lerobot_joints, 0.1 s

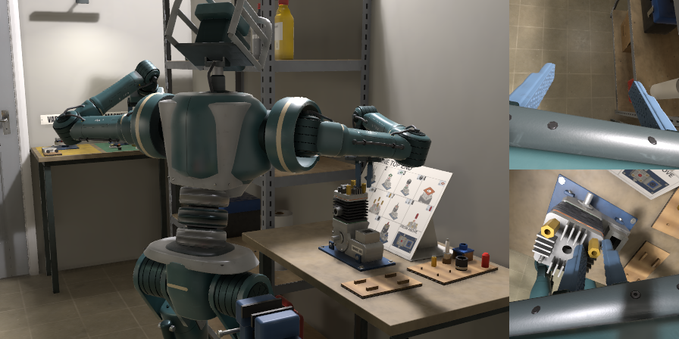R joints 77 41 -70 92 -99 101 40, 503 -210 234, 0 0 -100, 15 -99 0, 21. L joints 123 101 -87 126 -115 105 59, 339 530 422, 46 49 -74, 72 -69 0, 95. Torso joints 420. Base. Camera -1178 -864 612, 83 52 -18, 53 -85 -1
{"right_j1.pos": 77.2, "right_j2.pos": 40.8, "right_j3.pos": -70.4, "right_j4.pos": 91.8, "right_j5.pos": -99.5, "right_j6.pos": 101.3, "right_j7.pos": 40.0, "right_grip.pos": 19, "left_j1.pos": 122.7, "left_j2.pos": 101.2, "left_j3.pos": -86.9, "left_j4.pos": 126.1, "left_j5.pos": -114.9, "left_j6.pos": 104.9, "left_j7.pos": 58.5, "left_grip.pos": 86, "t1.pos": 419.7, "forward.pos": 0.0, "left.pos": 0.0, "turn_left.pos": 0.0}

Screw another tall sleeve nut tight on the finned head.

{"right_j1.pos": 78.1, "right_j2.pos": 41.1, "right_j3.pos": -71.7, "right_j4.pos": 91.8, "right_j5.pos": -98.8, "right_j6.pos": 100.6, "right_j7.pos": 10.7, "right_grip.pos": 19, "left_j1.pos": 122.7, "left_j2.pos": 101.1, "left_j3.pos": -86.9, "left_j4.pos": 126.1, "left_j5.pos": -114.9, "left_j6.pos": 104.9, "left_j7.pos": 58.5, "left_grip.pos": 86, "t1.pos": 419.6, "forward.pos": -0.2, "left.pos": -0.1, "turn_left.pos": 0.0}
